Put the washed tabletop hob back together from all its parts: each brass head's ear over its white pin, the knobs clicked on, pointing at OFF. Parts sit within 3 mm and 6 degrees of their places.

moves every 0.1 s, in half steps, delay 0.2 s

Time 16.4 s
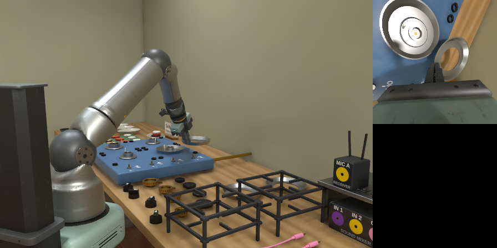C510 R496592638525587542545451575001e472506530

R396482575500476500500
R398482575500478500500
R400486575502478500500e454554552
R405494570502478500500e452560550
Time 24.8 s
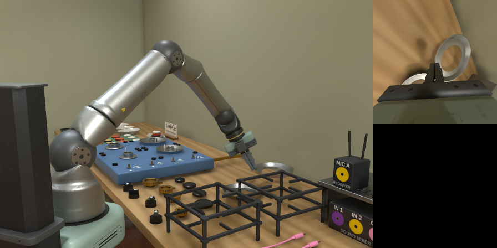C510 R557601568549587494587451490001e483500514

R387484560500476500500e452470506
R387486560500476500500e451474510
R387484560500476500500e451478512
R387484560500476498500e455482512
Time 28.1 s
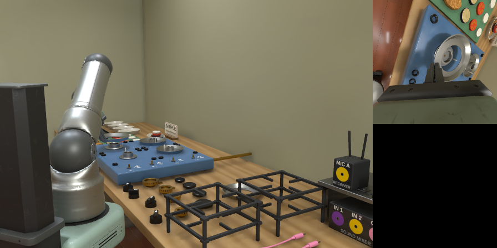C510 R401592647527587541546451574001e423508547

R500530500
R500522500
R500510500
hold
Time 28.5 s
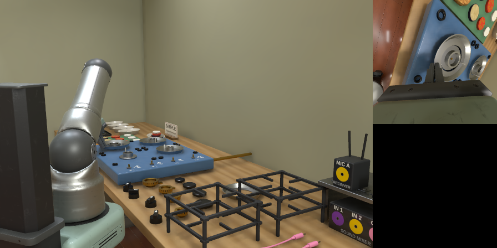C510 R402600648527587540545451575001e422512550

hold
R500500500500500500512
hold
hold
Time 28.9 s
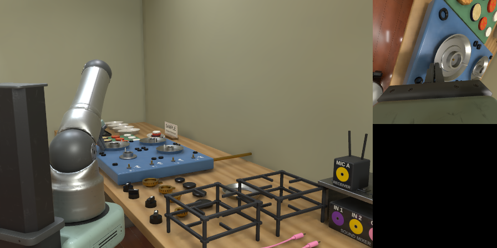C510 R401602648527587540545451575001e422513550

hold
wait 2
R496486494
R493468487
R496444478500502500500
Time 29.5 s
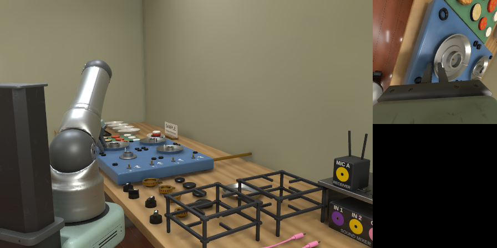C510 R402602648527587540545451575013e422513550

R507430467500504500500
R536432447500510500500
R566446428500518500500e537428443
R588472418500522500500e541434440
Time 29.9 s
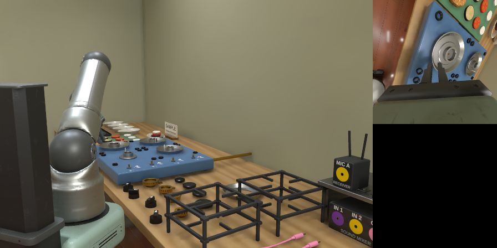C510 R401590643528587540546451574013e423504545

R596496418500524500500
R600510419498526500500
R602516419498526500500
R602520419500524500500
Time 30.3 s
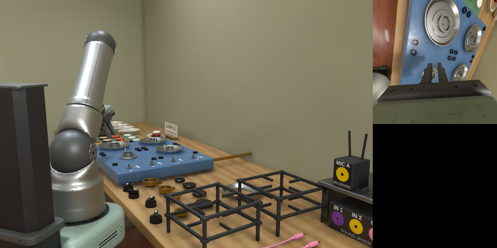C510 R419583626534587536557450565013e431489531

R602518421500524500500
R602518421500524500500
R600518421500524500500
R600518421498524500500e527484466
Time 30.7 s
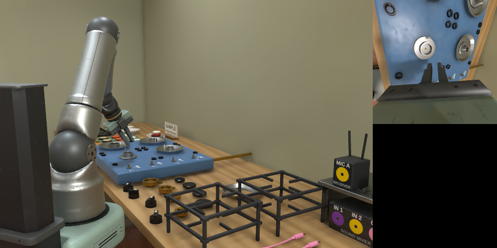C510 R442587608540587530569450553013e436481521

R600518421498524500500e528486470
R600518421500524500500e522488472
R598518422500524500500
R600518421500526500500
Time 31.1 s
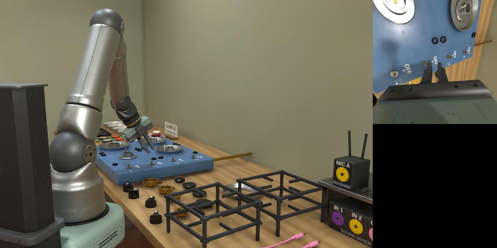C510 R464591590544587521578451540013e441477513

R600518419500526500500
R600518419500524500500
R600518421500524500500
R600520421500524500500
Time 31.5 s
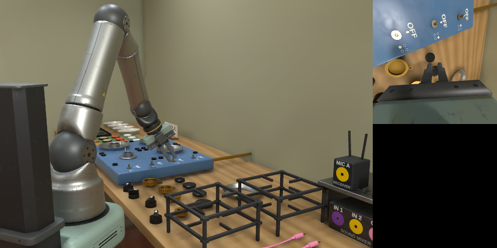C510 R487595572547587513584451524013e446475507

R598522422500524500500
R596528424500522500500
R593534430500520498500e548520504
R570536450500516498500e543522510
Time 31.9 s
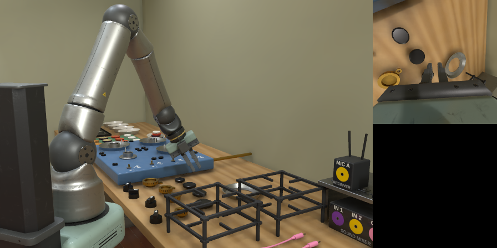C510 R509600555549587504587451508013e453476505

R542532470500510500500e527520516
R517518489
hold
R500500500
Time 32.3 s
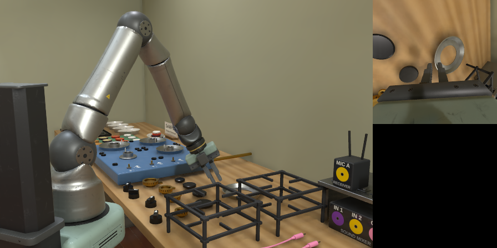C510 R524607543549587498587451497013e462481507

hold
hold
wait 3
R504514502
R510526503
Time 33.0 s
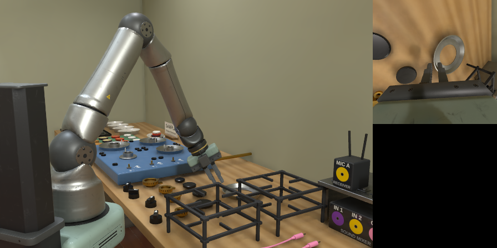C510 R525608543549587498587451497013e462481508

R514530503
R514526501
R510518501
R506510500
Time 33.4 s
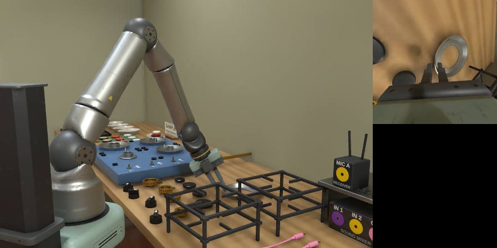C510 R528613543549587498587451497013e464484511

hold
hold
R500500500500500500487
hold
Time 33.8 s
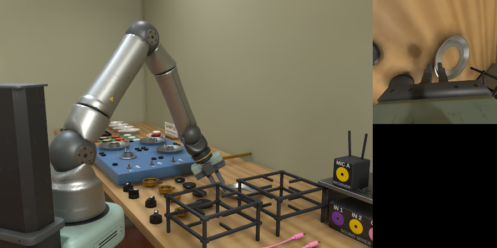C510 R529615543549587498587451497013e465486513

hold
hold
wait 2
R488490505500498500500
R473478514500496500500
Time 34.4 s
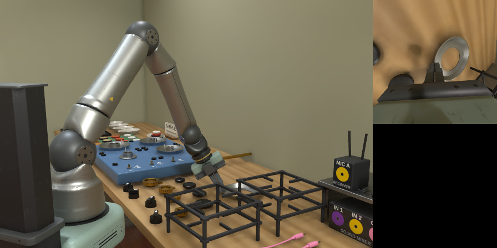C510 R529615543549587498587451497002e465486513

R447464535500488500500
R420460551500480500500
R404458558500476498500
R399458563500476500500
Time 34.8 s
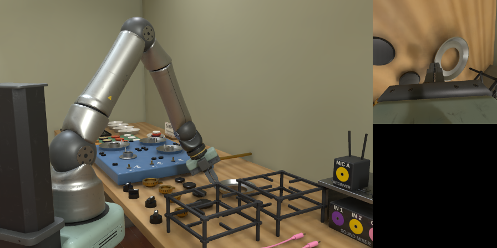C510 R522611547549587501587451501002e461483511

R399460563500476500500
R399462563500474500500
R397462563500474500500
R397460563500476500500
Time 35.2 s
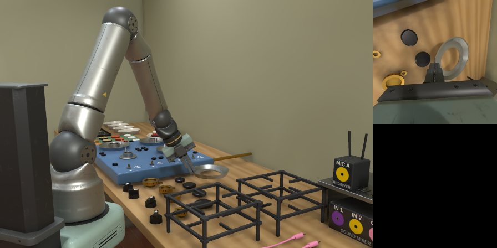C510 R500602560548587510585451517002e449476508

R399462563500476500500
R399462563500474500500e477492492
R397462563502474500500e482494496
R397460563502476500500
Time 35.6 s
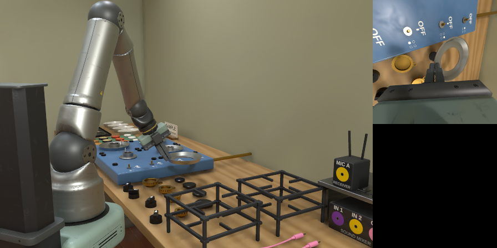C510 R477593574546587519580451534002e441473505

R397460563500476500500
R397464561500476500500
R397470563500474500500
R397480563500474500500
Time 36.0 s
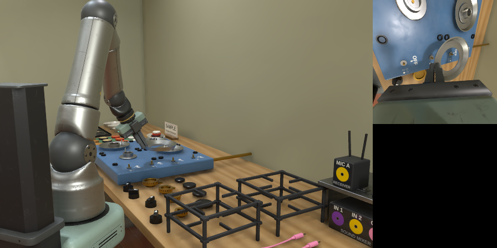C510 R453584588541587527572451549002e436473505

R402508558502476500500
R416536549502480500500
R448550530500488500500
R479550514
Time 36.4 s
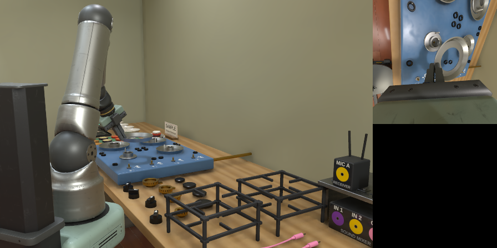C510 R431581602535587535561451562002e432476513

R494530502502498502500
hold
R502498498500500500500
R502500500
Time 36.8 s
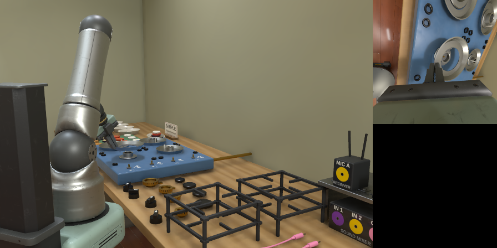C510 R423591606533587537558451565002e430481521

hold
hold
hold
R500514502500500498500
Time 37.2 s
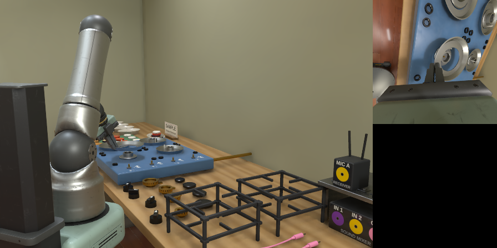C510 R423591606533587537558451565002e430481521

R498532504
R498540502
R500538500
R500530500
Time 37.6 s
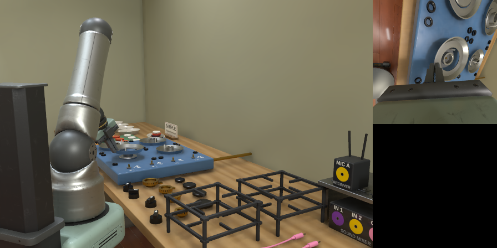C510 R423595607533587536558451565002e430482523

R500522500
hold
hold
R500500500
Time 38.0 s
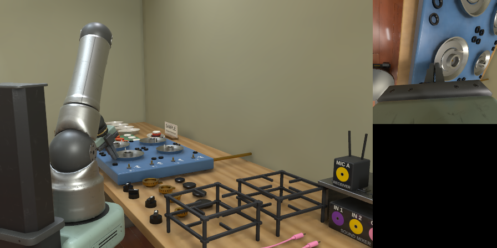C510 R423601607533587537557451565002e429485527

hold
R500500500500500500512
hold
hold
hold
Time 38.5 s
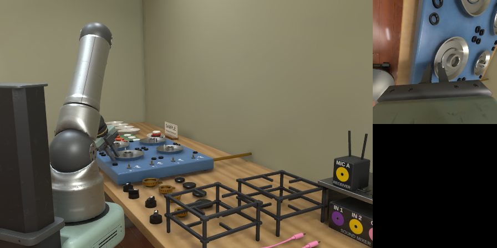C510 R423602606533587536557451565014e429485527

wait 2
R496486494
R493472487500502500500
R502462474498508500500
R519460460496516504500
R545470434493532509500e526470452
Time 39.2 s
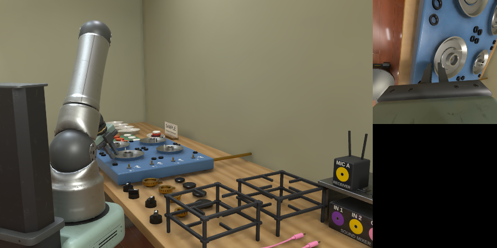C510 R423598605534587536558450565014e428483525

R567484412489546513540
R578498405489550515540
R580504403491552517538
R580508403493552517500
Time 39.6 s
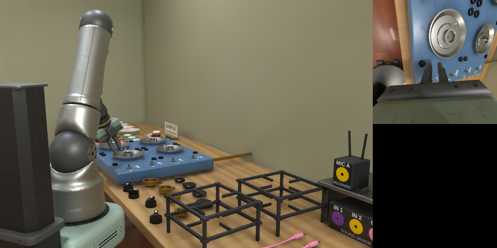C510 R432592591535591524574458552026e433477514

R578510405493552517500
R577510407496552518500
R579508409498552518500
R579508409499552518500
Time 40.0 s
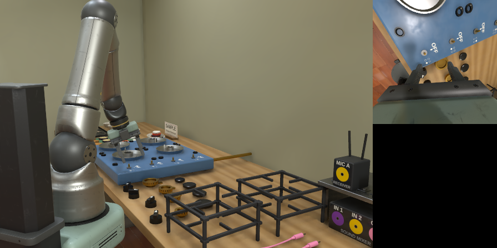C510 R449593570529596506593470520064e438472503

R575510409501550518500
R575512411503550518500
R577516413505550516500
R573530418505548516500
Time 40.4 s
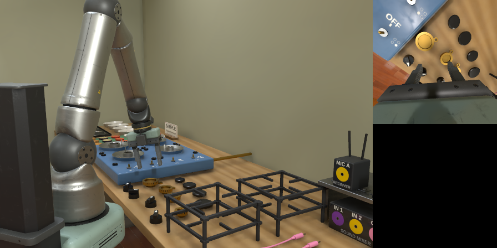C510 R467595549515599497597485481064e443469493

R566544424505544514500
R546550450505530508500
R522546474502516504500
R507526491
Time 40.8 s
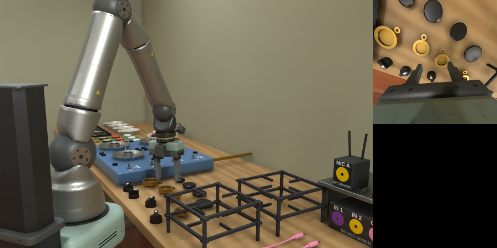C510 R483602531502600499584498446064e451470488

R502508498
hold
hold
hold
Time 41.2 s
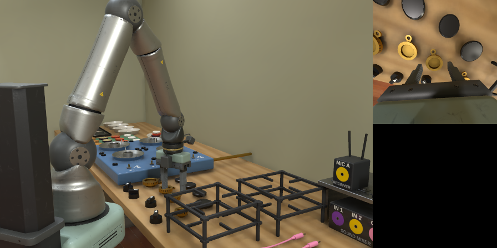C510 R486608528500600500580500440064e457472490

hold
hold
R498512502502502500500
R498526502
R500532502
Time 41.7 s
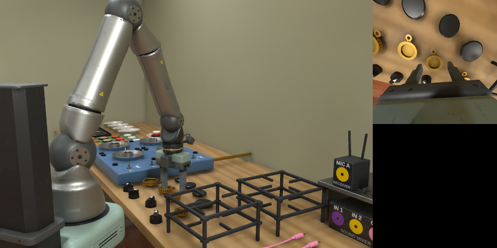C510 R486609528500600500580500440064e457472490

R498530502
R498520500
R500510498
hold
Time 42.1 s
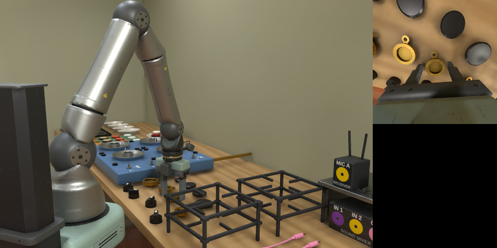C510 R485615528500600500580500440064e461475495

hold
R500500500500500500475
hold
hold
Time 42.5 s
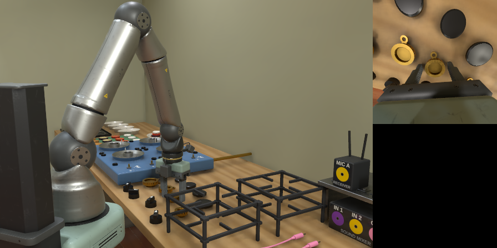C510 R485616528500600500580500440061e462476495

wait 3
R495478508500498500500
R488456523500492500500
R470446555500480500500e469482487
R453448586500470500500
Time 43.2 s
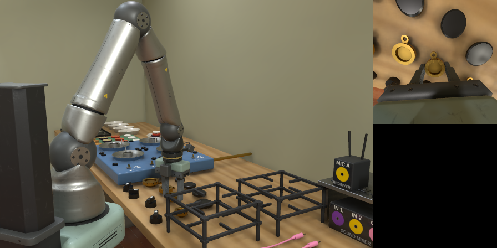C510 R485614529500600500580500440049e460475494

R442458601500464500500
R439468605500460500500
R439474607500460500500
R439476609500462500500
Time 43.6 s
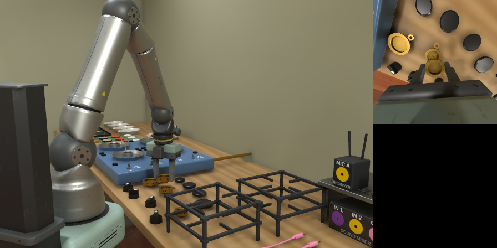C510 R475603545500600500591500458049e453472495

R439478607500462502500
R439478607502462502500
R439478607502460500500
R439478607500460500500
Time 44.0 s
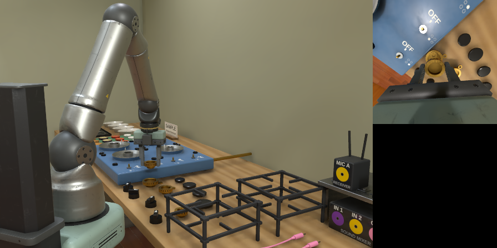C510 R462598570500600500599500488049e452476505

R439478609500462500500
R439480609502462500500
R439486607502460500500
R442496601502462500500e494560571
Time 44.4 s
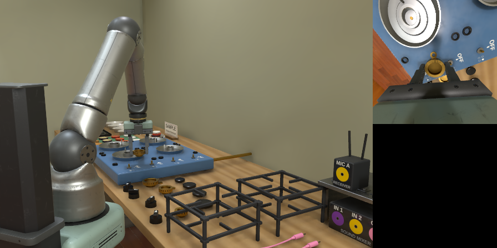C510 R448593594500600500598500518049e452484519

R456510578502472500500
R474520548502484500500
R488514521
R498504504500498500500
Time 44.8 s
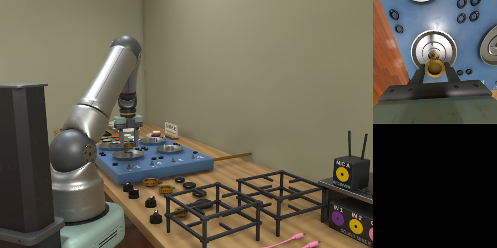C510 R436592615500600500590500544049e450496534

hold
R500498500
hold
hold
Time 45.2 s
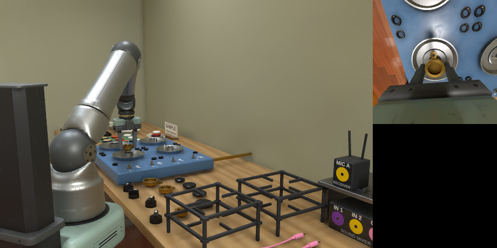C510 R434594618500600500588500547049e449499536

hold
R500502500
R500508500
R500516500
R500520500
R500518500
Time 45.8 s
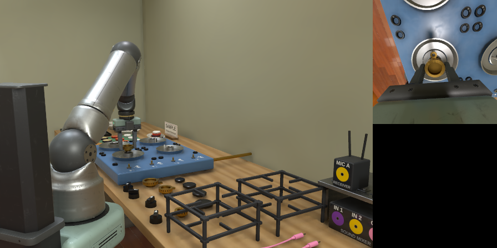C510 R434595618500600500588500547049e449499537

R500512498
R500506498
R500502500
hold
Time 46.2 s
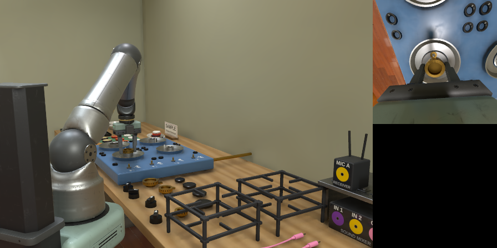C510 R434599618500600500588500547049e449500538

hold
R500502500500500500512
hold
hold
hold
